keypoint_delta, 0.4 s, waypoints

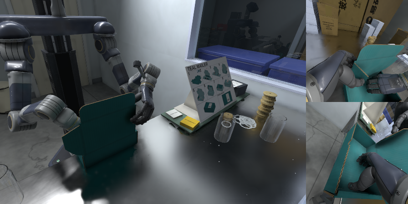R -219 508 508, 7 99 -14, 90 0 43, 76, tips 16 2 124, 21 96 125, 4 92 125, -13 93 121, -27 91 108. L -72 364 539, -64 62 -45, -58 -1 81, 50, tips 14 -10 124, 21 -75 125, 4 -75 125, -13 -75 122, -27 -80 110. Base. Camera 1275, 2 49 87, 100 -5 0

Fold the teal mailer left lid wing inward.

R498513496504500503496501500t499500500i501496501m500500500r500500500l500503499 L493502496506500493496500506t501500500i500508500m500508500r500508500l500504500 B500500500
